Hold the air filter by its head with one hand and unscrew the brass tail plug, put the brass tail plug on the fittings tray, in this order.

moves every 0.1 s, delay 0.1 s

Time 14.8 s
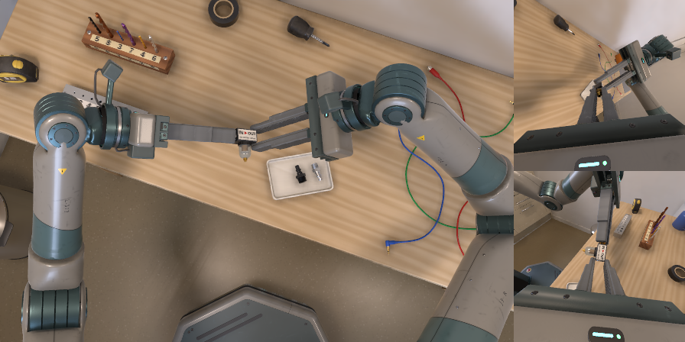C582 R503718293425565491494507600022e613715255 L493711293589546503546412485013e417725221

L499500499435466497500
L499499498435465496500
L499499499434465496500e507501501
L499499499434465497500
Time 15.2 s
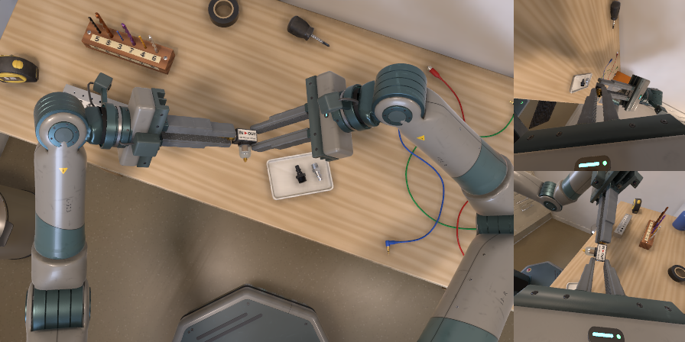C582 R503718293425565491494507600022e613715256 L493711293589546503530437571013e419726221

L500499499436467497500
L500499499445471497500e497497501
L499499499457477497500
L499499499473485498500
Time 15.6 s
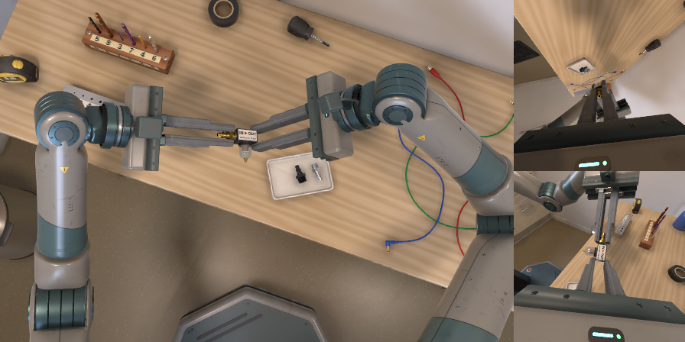C582 R503718293425565491494507600022e613715255 L493711293588547503503489599013e420726221

hold
L500499498495497500500
hold
hold
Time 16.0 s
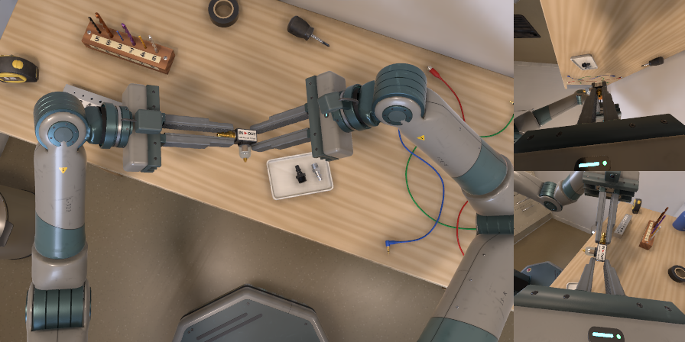C582 R503718293425565491494507600022e613715255 L493711293589546503493507600013e419725221

hold
L499499499500500500511
hold
hold
L500499498
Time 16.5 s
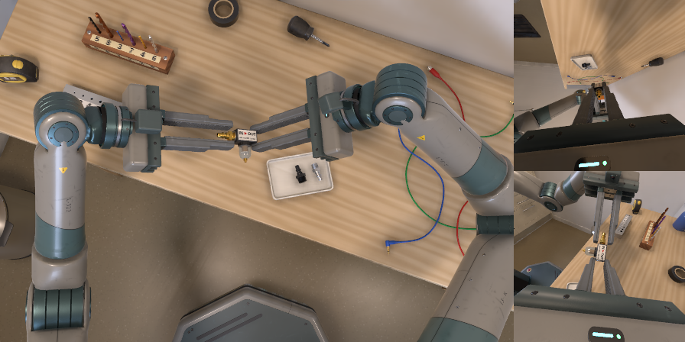C582 R503718293425565490494507600022e613715255 L493711293589546503493507599024e419725221

R499499499 L500499498506503500500
L500499498515508501500
L500499498529515502500
L500499499544523503500
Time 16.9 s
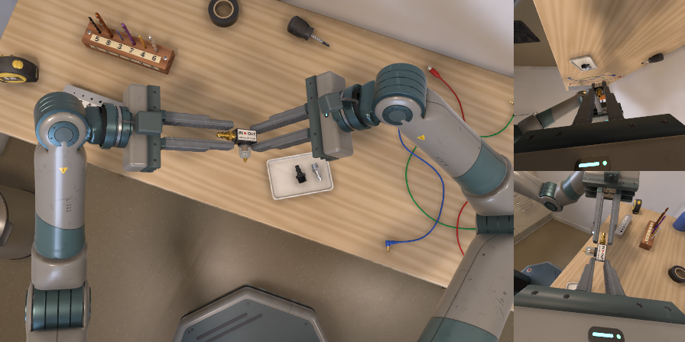C582 R503718293425565490494507600022e613716255 L493711293589546503501493600024e418725221

L499499499555528503500
L499499499560531503500
L499499498562532503500
L499498498563533503500e498498501
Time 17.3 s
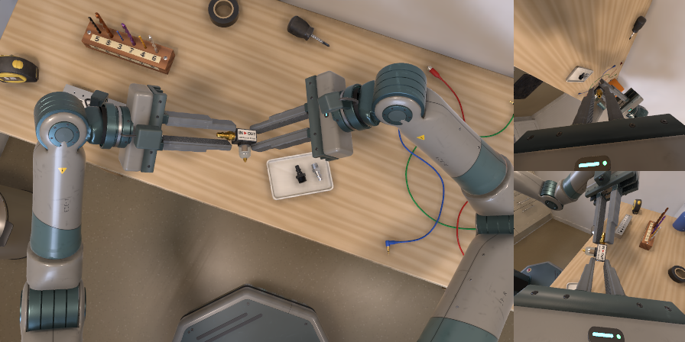C582 R503718293425565490494507600022e613716255 L493711293588547503531437571024e416724221

L500498499563533503500
L500498499563533503500
L500499499563533503500
L499499498563533503500e499499500
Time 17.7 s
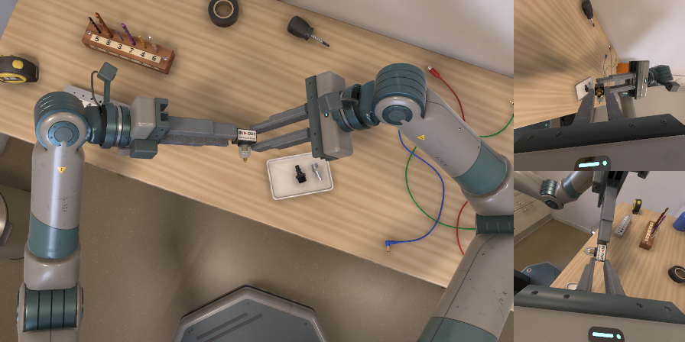C582 R503718293425565490494507600022e613716255 L493711293589546503546411499024e415724221

L500499498564533503500
L500499498564533504500
L500499498564533504500
L499498498563533504500e499498500
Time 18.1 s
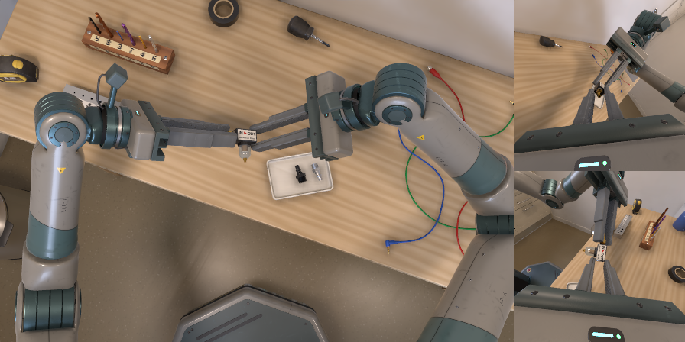C582 R503718293425565490494507600022e613716255 L493711293589546503533441427024e414724221

L499499499563533503500
L499499499563533503500
L500499499563533503500
L499499498563533503500e500498501
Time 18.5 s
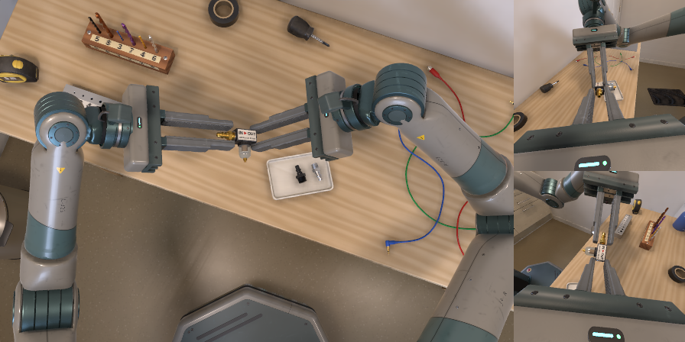C582 R503718293425565490494507600022e613716255 L493711293589546503500506400024e414723221

L499499498563533503500
L500499498563533504500
L500499499563533504500
L500498499563533504500e501498502
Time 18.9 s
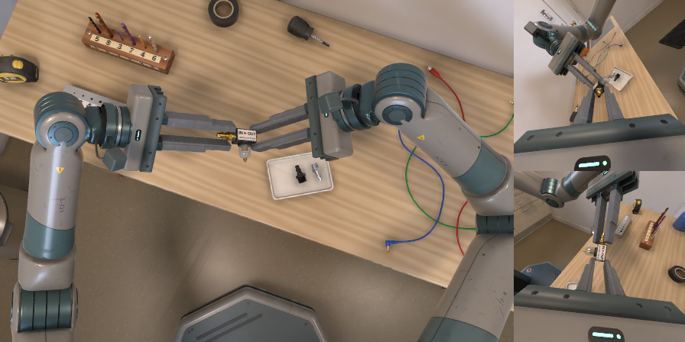C582 R503718293425565490494507600022e613715255 L493711293589546503466568435024e413723221

L499499498563533503500
L500499498563533503500
L500499498558530503500
L500498499549525503500
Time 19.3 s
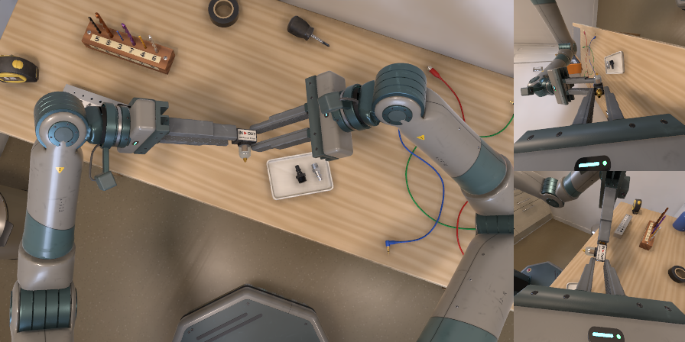C582 R503718293425565490494507600022e613716256 L493711293589546502454589499024e413723221

L499498499534518502500
L499499498519510501500
hold
L500499498503501500500
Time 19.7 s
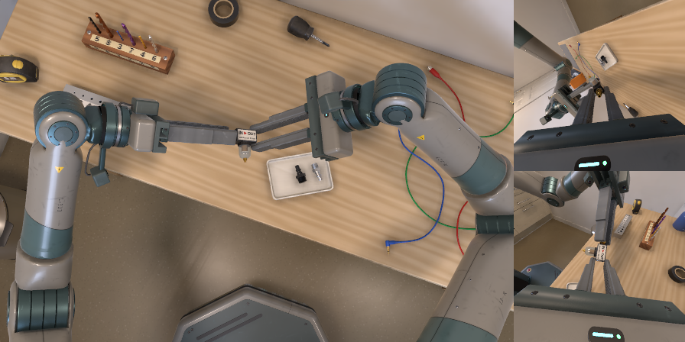C582 R503718293425565490494507600022e613716256 L493711293589546502457581540024e412722221

L500499499501500500476
hold
hold
hold
L500499498495497500500
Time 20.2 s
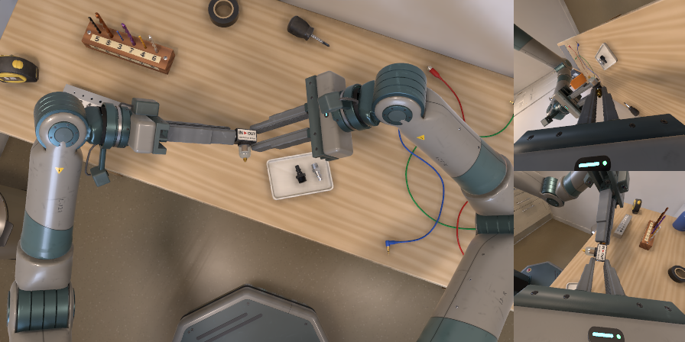C582 R503718293425565491494507600022e613716256 L493711293589546503457580542013e412723221

L500499498485492499500e505500501
L500499498471485498500
L500499498457478498500
L499499499446472497500
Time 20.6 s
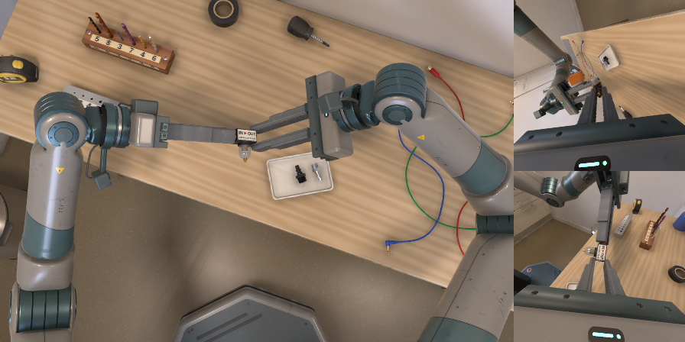C582 R503718293425565490494507600022e613715255 L493711293589546503454587520013e413723221

L499499499440469497500e503500501
L499499499438467496500
L500499498438467496500
L500499498437467497500
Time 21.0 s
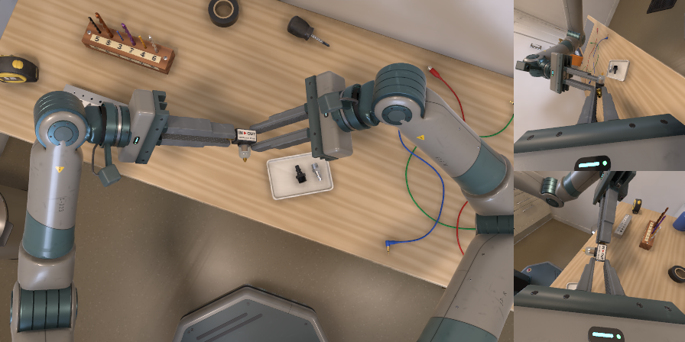C582 R503718293425565490494507600022e613716256 L493711293589546502465571440013e413723221

L500499498437467497500e503500501
L499498499437467496500
L500499499437467496500
L499499499437467496500
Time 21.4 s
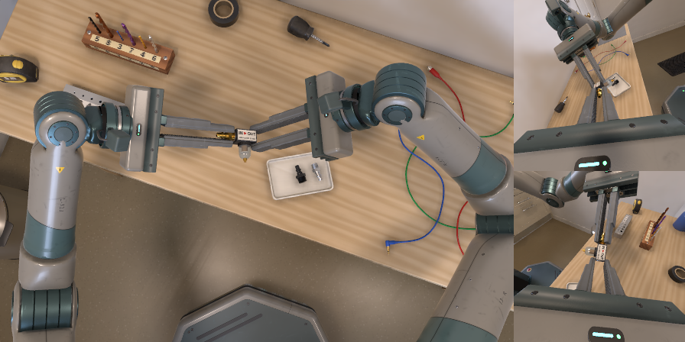C582 R503718293425565490494507600022e613716256 L493711293589546502492520402013e414723221

L499499498437467497500e504501500
L499499498438467497500
L500499498438466497500
L500499499437466497500
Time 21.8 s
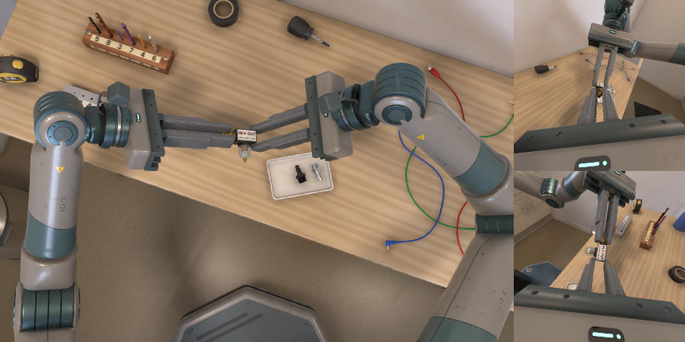C582 R503718293425565490493507600022e613716256 L493711293589546502531445423013e414724221

L499499499437467497500e504500501
L499499499437467497500
L499499498437467497500
L500499498437467497500
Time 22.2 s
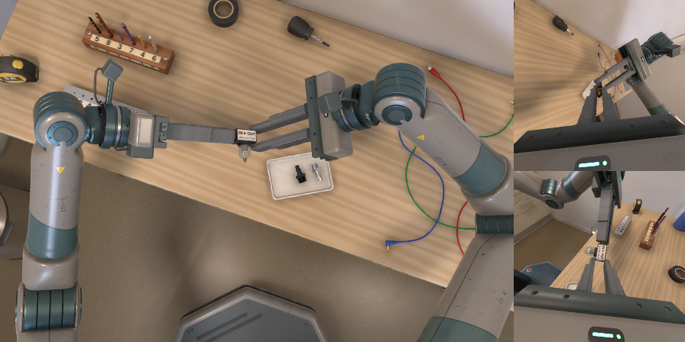C582 R503718293425565490494507600022e613716256 L493711293589546503546412492013e415724221

L500499498437467497500e504500501
L500499498437467497500
L500499498437467497500
L500499498437467496500e505501501
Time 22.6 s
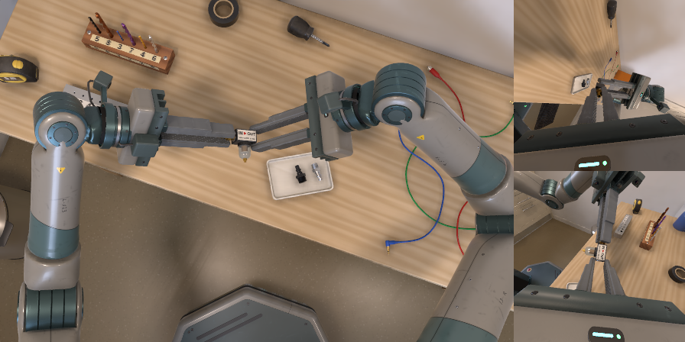C582 R503718293425565490493507600022e613716256 L493711293589546502536428559013e416724221

L499499498437467496500
L499499498443470497500
L499499499452475498500
L499499499466482498500
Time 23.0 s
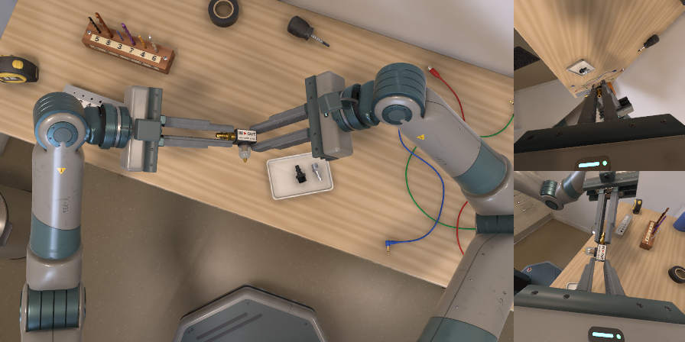C582 R503718293425565490493507600022e613715256 L493711293589546502503490599013e417725221

L500499499481489499500e504500501
hold
hold
hold
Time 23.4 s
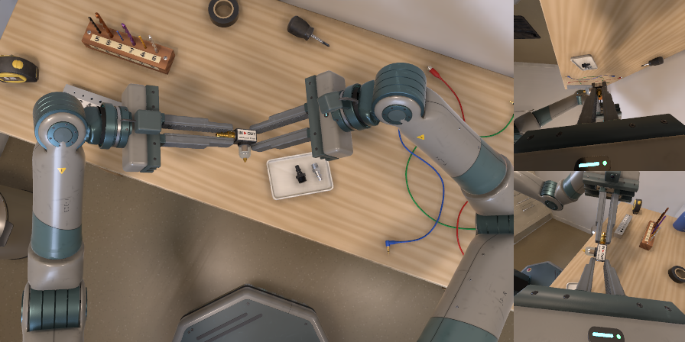C582 R503718293425565490493507600022e613715255 L493711293589546503493507600013e417725221

L499499498500500500500
L499499498500500500511
hold
hold
hold
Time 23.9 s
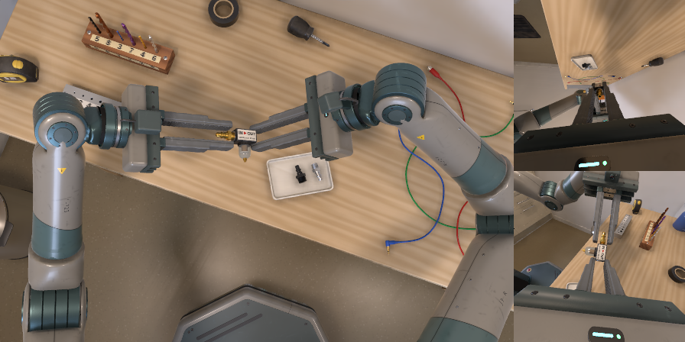C582 R503718293425565490494507600022e613715255 L493711293589546503493507600024e417725221

L500499499502501500500
L500499499510505500500
L500499499521511501500
L500498498537519502500
L499498498549526503500e499498501
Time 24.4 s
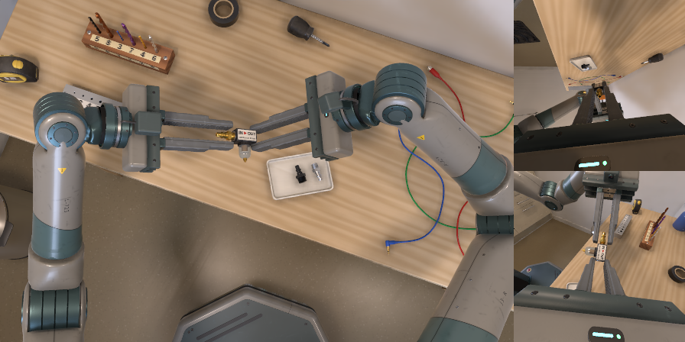C582 R503718293425565490494507600022e613715255 L493711293589546503498498600024e417725221

L499499498558530503500
L499499499561532503500
L500499499563533504500
L500498499563533504500
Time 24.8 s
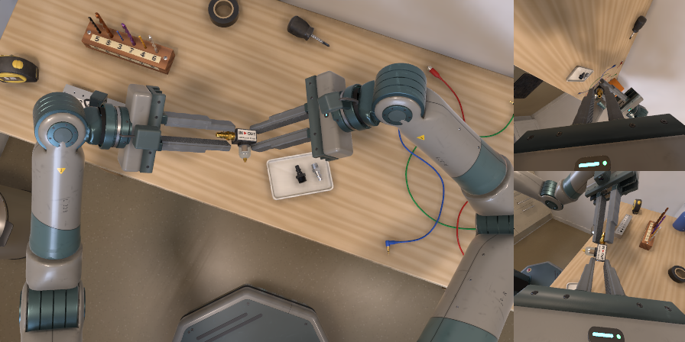C582 R503718293425565490494507600022e613716255 L493711293589546503527443578024e416725221

L500498498563533504500e499498501
L500498498563533503500
L499499499563533503500
L499499499563533503500
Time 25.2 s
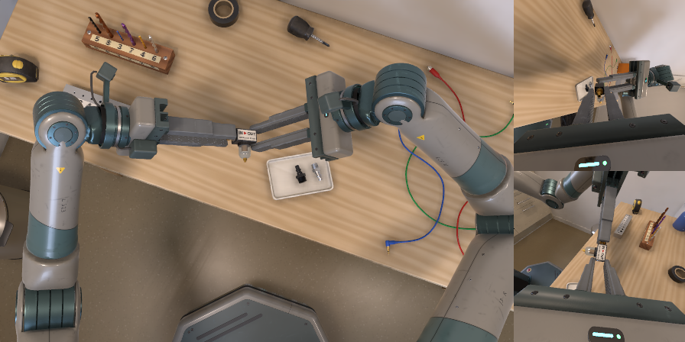C582 R503718293425565490494507600022e613716256 L493711293588547503547412499024e415724221

L499499499563533503500e500498501
L499498498563533503500
L500498498563533503500
L500499499563533504500
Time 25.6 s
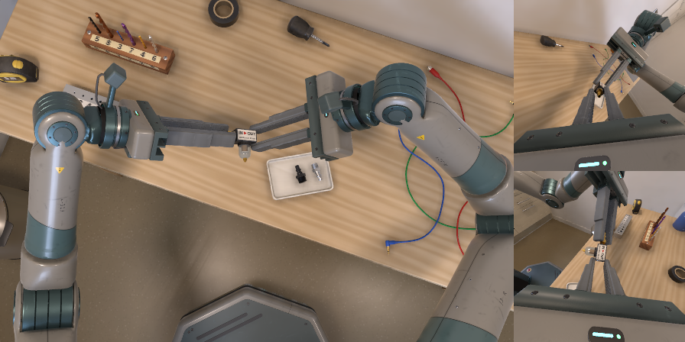C582 R503718293425565490494507600022e613716256 L493711293589546503537434434024e414724221

L499499499564533504500e500498501
L499499499563533504500
L499499498563533503500
L500499498563534503500
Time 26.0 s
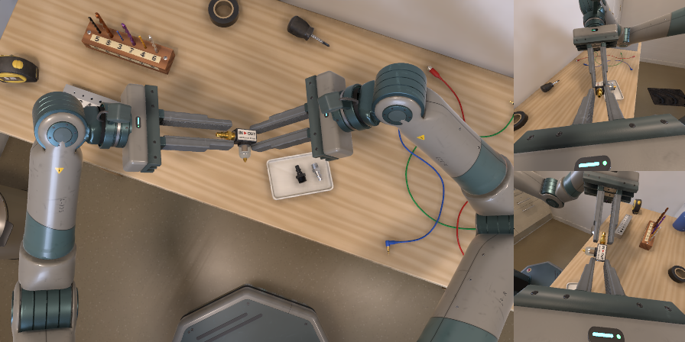C582 R503718293425565490494507600022e613715255 L493711293588547503500506400024e414723221

L499499499563534503500e500498501
L500498499563533504500
L500498499563533504500
L500498498563533504500
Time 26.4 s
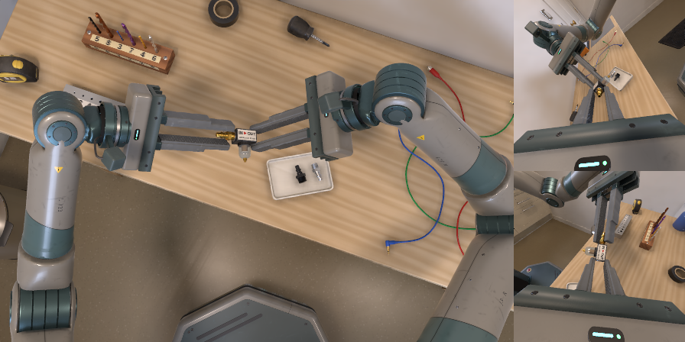C582 R503718293425565490494507600022e613716255 L493711294589546503466568435024e413723221

L499499498563533503500e501499501
L499499498562532503500
L500499499553528503500
L500498499542522503500
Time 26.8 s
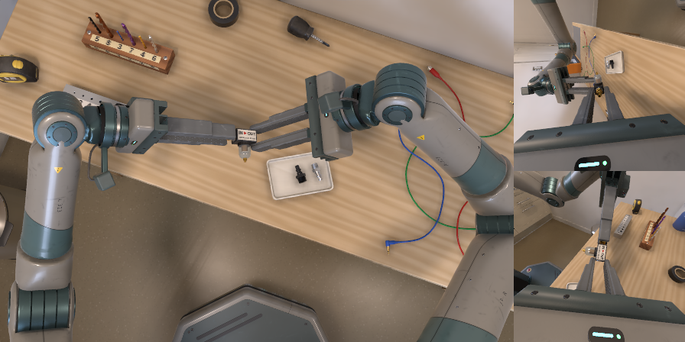C582 R503718293425565490494507600022e613716255 L493711293589546503454588508024e413723221

L500498499526514502500
L499499498514507501500
hold
L499499498502501500476
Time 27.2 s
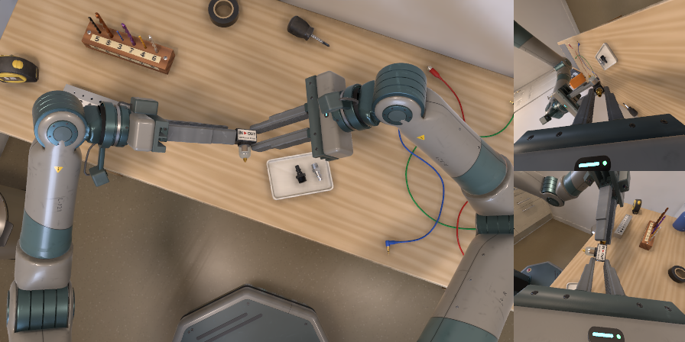C582 R503718293425565490494507600022e613716255 L493711294588547503456580540024e412722221

hold
hold
hold
L500499499498499500500
L500499499490495499500
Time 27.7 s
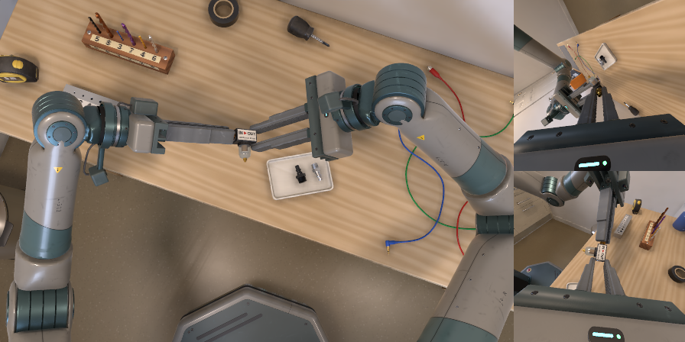C582 R503718293425565490494507600022e613716255 L493711293588547503457580542013e412722221

L500499498479489498500
L500499498464481498500e504501501
L500499498451474497500
L500499499442469497500
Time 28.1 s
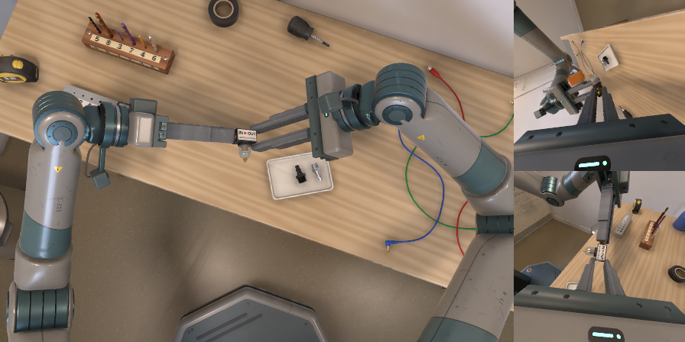C582 R503718293425565490494507600022e613716256 L493711293588547503453588513013e413722221

L500499499439467496500
L500498499438467496500e503500501
L500498498438467496500
L500498498437467496500
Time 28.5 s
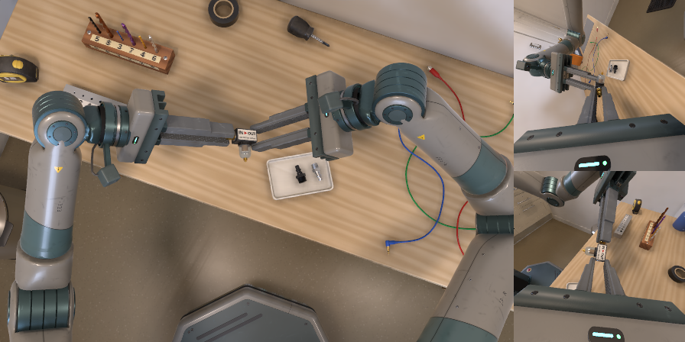C582 R503718293425565490494507600022e613716256 L493711293588547503464571440013e413723221

L500499498437467496500e504501501
L500499499437466496500
L500499499437466496500
L500499499437466497500e504501500
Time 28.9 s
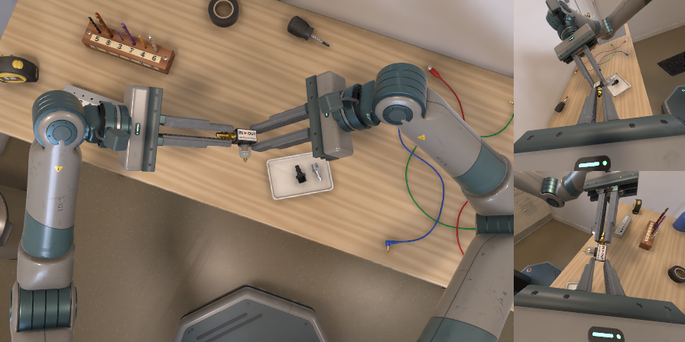C582 R503718293425565490494507600022e613716256 L493711293588547502492520402013e413723221

L499499499438467497500
L499499499438467497500
L500499499438466496500
L499498499437466497500e504502499
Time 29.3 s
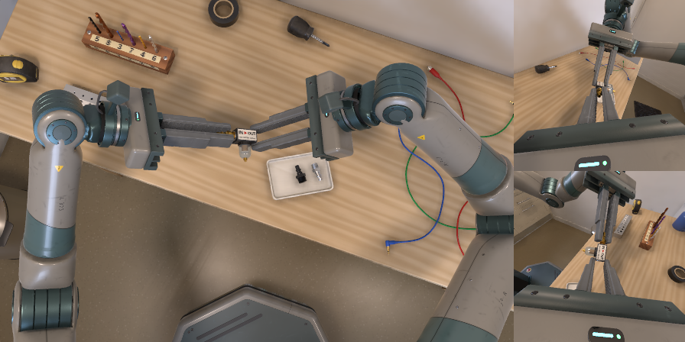C582 R503718294425565491494507600022e613716255 L493711293588547502531445423013e414723221

L500499499437466497500
L500499499437466497500
R500499498 L500499499438466497500
L500499499438466497500
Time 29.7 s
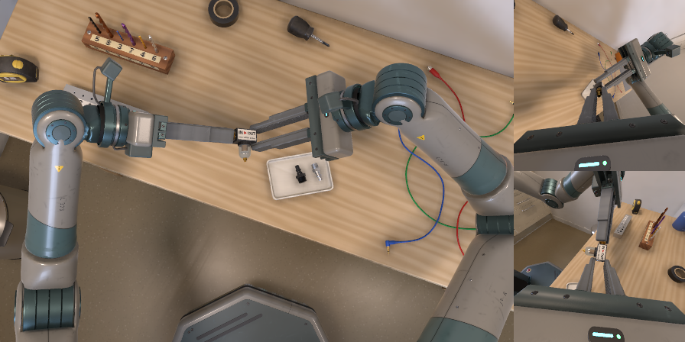C582 R503718294425565491494507600022e613716255 L492711293589546502546413483013e415723221

L499499499438467497500e504501501
L499499499437467496500
L499499499437467496500
L500499499437466497500
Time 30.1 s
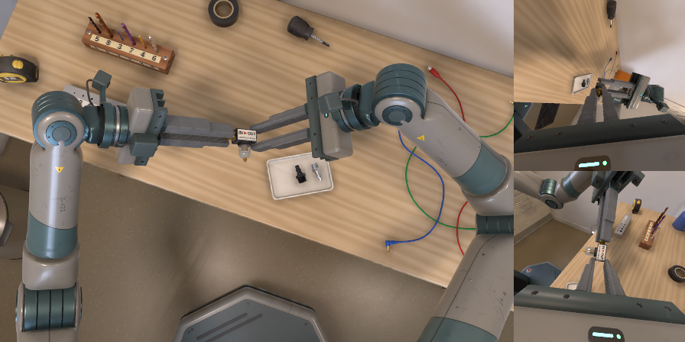C582 R503718293425565491494507600022e613716255 L492711293589546502536428558013e416724221

L499498499439467497500e505500501
L499498498447472497500
L499499499458478498500
L500499499474486499500
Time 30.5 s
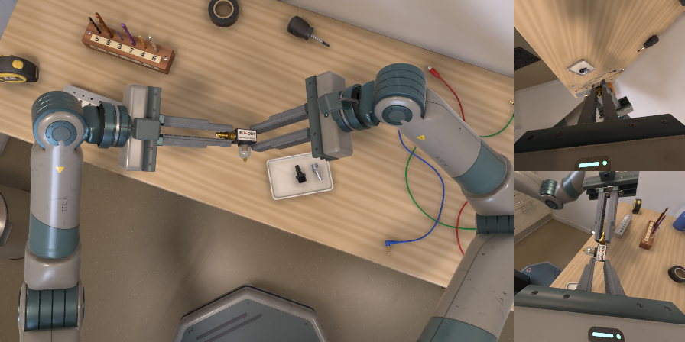C582 R503718293425565491494507600022e613715256 L492711293589546502506484599013e417724221

hold
hold
hold
L499499499500499500500
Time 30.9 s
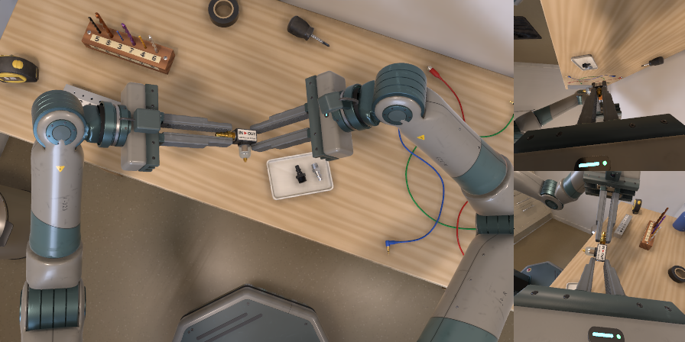C582 R503718293425565490494507600022e613716255 L492711293588547502494507600013e417724221

hold
hold
L499499499500499500511
hold
hold
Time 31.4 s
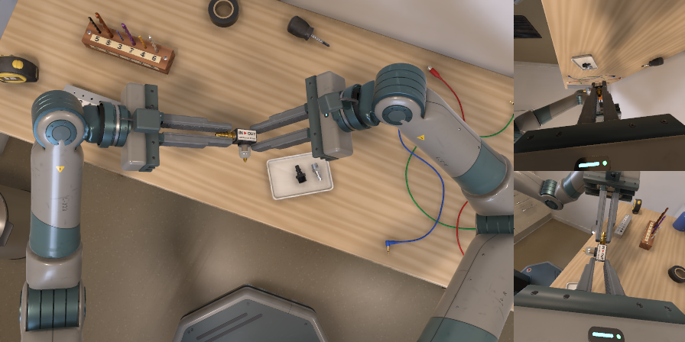C582 R503718293425565490494507600022e613716255 L492711293588547502493507600024e417724221

L500499498
L500499498506503500500
L500499498515508500500
L500499498529515501500
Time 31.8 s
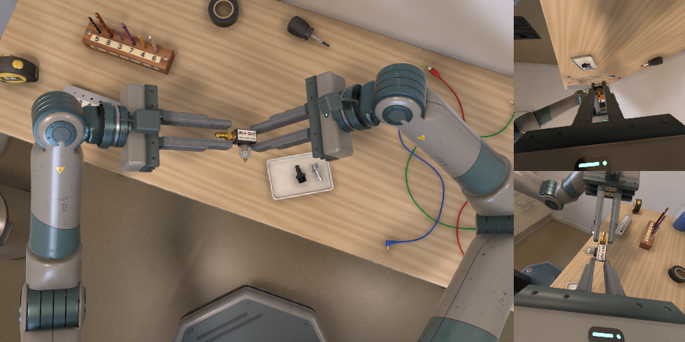C582 R503718293425565490494507600022e613716255 L492711293588547503495504600024e417724221

L500499498544523502500
L500499498555529503500e500498501
L500498498560532503500
L500498498562533503500
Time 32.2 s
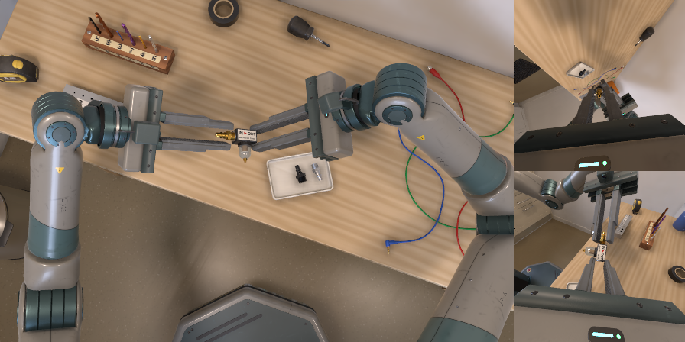C582 R503718293425565490494507600022e613716255 L492711293589546502520458588024e416724221

L499498499563533502500
L499499499563533502500e500498501
L499499498563533502500
L500499498563533503500
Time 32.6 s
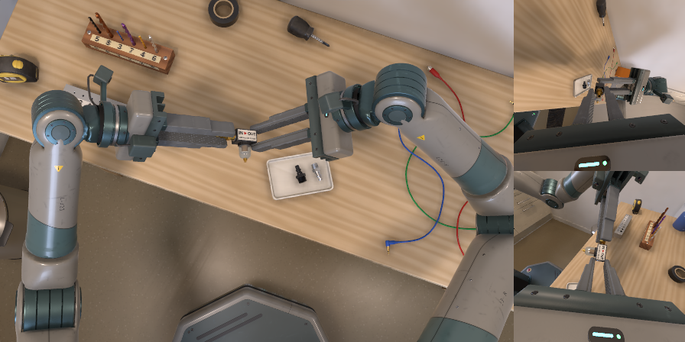C582 R503718293425565490494507600022e613715255 L492711293589546502543414528024e415724221

L500499498563533503500
L500498498563533503500e500497502
L499499499563533503500
L499499499563533503500
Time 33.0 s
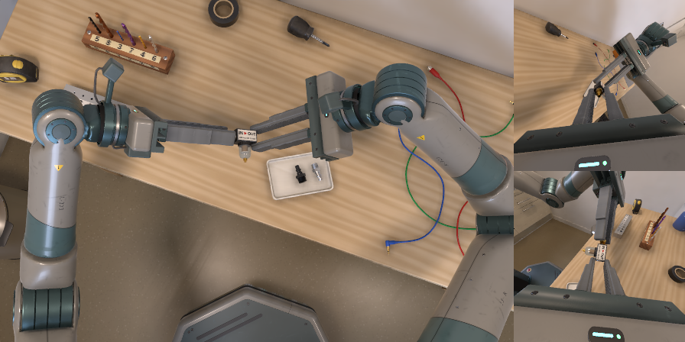C582 R503718293425565490494507600022e613715255 L492711293589546501541423451024e414723221

L499499499563533503500
L499499498563534503500e501498501
L500499498563534503500
L500499498563534503500
